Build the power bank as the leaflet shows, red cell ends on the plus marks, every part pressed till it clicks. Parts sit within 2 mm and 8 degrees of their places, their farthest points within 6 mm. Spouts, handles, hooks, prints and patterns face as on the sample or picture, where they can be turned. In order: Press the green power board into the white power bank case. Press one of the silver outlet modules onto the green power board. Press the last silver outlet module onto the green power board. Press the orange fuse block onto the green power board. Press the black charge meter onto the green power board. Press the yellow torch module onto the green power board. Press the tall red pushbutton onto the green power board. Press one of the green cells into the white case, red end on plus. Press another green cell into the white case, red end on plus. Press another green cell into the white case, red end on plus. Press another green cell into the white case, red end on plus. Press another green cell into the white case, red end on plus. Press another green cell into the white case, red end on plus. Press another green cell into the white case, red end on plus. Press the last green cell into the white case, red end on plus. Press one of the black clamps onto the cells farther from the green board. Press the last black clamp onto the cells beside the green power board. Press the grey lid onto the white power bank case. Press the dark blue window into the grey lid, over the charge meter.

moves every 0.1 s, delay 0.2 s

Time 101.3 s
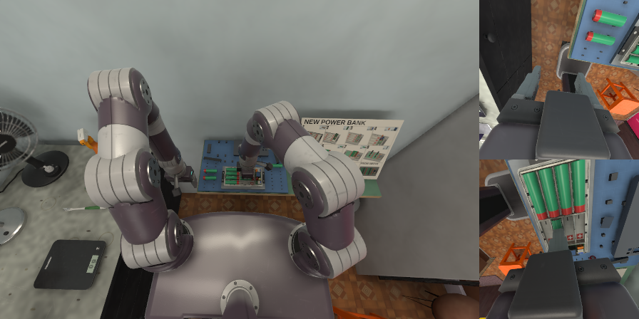C560 R509702346500600501502499600000e521581321 L443689330500600501600500499070e444563324

hold
hold
R501503498 L503499502500500500503
R501500498 L508499505
R502496498 L518500513
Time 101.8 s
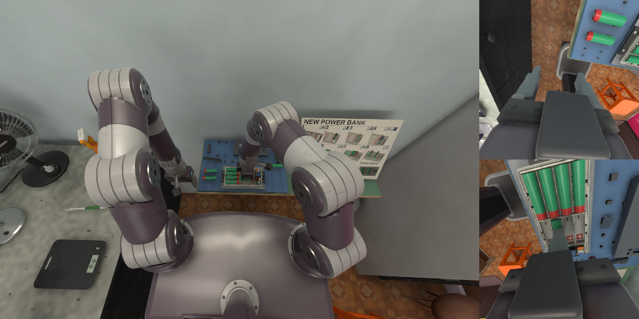C560 R509702346500600501502499600000e521581321 L443689331500600501600500499070e444563324

R504491497500502500500 L527503521
R511480494500508500500e502494499 L535511526e530514509
R521471490500516500500 L538518528
R536466485500527500500 L532523523
R548469480500536500500 L522524515
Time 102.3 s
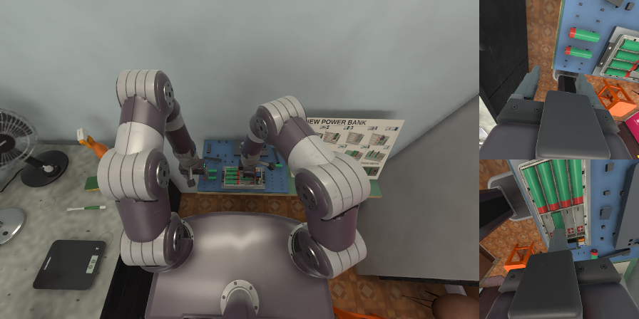C560 R512696344501600501510499599000e522576319 L456692341500600500600500499073e454565327

R554480476500542500500 L512519507
R556490476500544500500 L504510502
R556496475499545499500 L501503500
R556498475499545499500
R555499476500543499500 L500500499
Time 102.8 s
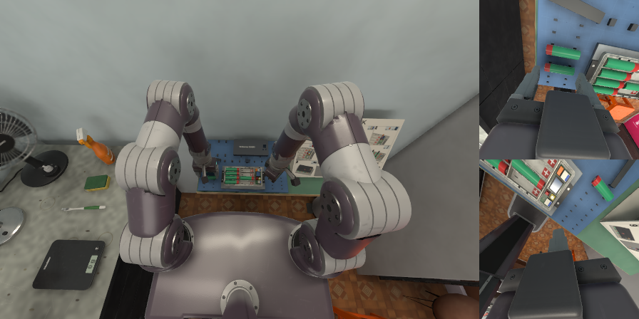C560 R539684334499600502573499568000e540561312 L463701347500600500600500499073e462576333

R551500478500540499500
R540500483499532500500
R528499488499522500500
R515499494500512499500
R505499496
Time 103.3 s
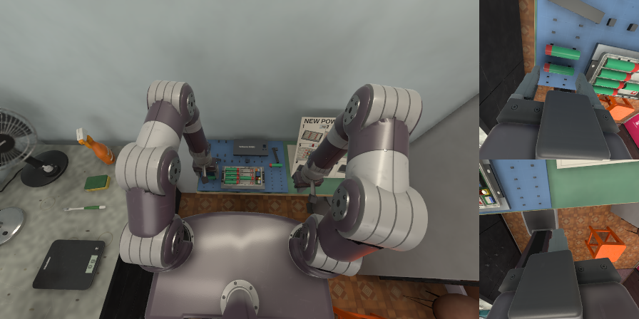C560 R564684324499600501600501506000e559559308 L463701347500600501600500499073e462576333

hold
hold
hold
L500502499
L500506499
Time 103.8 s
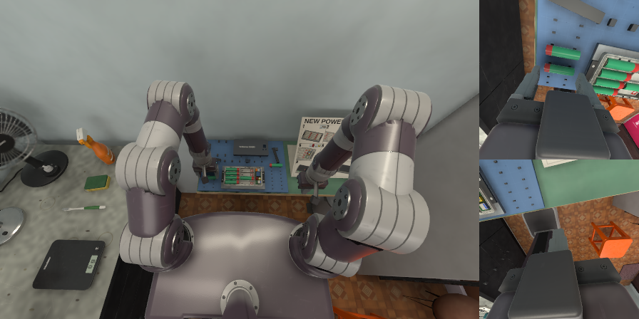C560 R567684322500600501600500499000e562559307 L463701347500600501600500499073e462576333

L500508499
L499508500
L499506499
L500503499500499500490
hold
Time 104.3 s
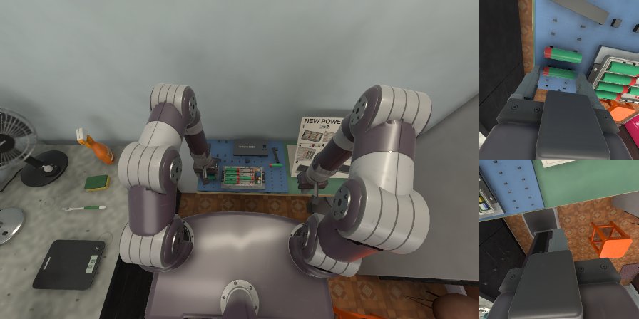C560 R567684322500600501600500499000e562559307 L463705347500600501600500498073e462579334

L500499500501500500490
L500496500501501500500
Re498502495 L501490499500502500500e500497500
L504482498500509500500
L509476497500518500500
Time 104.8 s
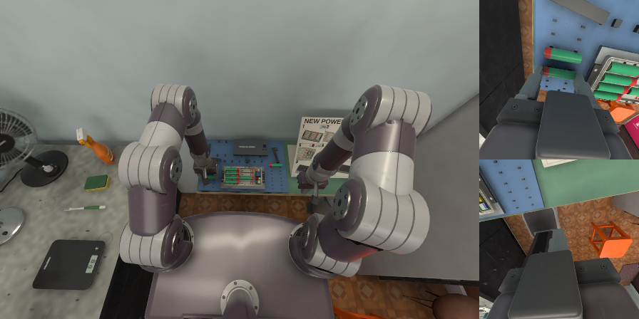C560 R567684322500600501600500499000e562559307 L464705347500600501600500498064e462579334

L515478496500530500500
L521485495500541500500
L524493495500548500500
L525497495500550500500
L525499495500550500500
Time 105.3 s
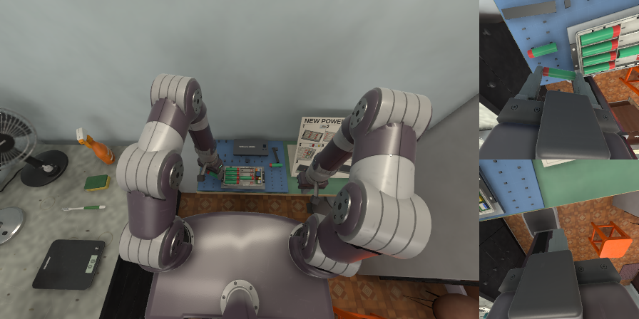C560 R567684322500600501600500499000e561559306 L473695346500600501580501439064e469570329

L524500495500550500500
L525500494500551500500
L525499494500551500500
L525499495500551500500
L525499495500550499500
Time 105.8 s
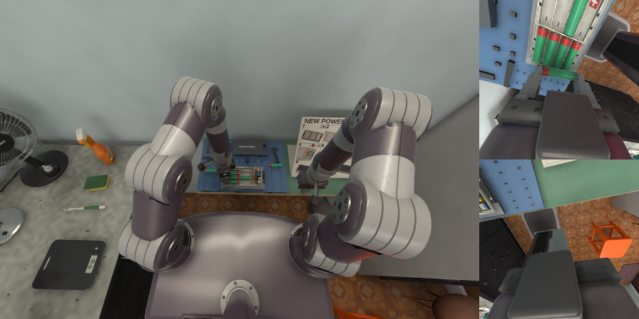C560 R567684322500600501600500499000e561559306 L487695343500600501495501400064e480570326

L525499495500550499500
L524499495500551500500
L524499494500551500500
L524499495500549499500
L521499496500544499500
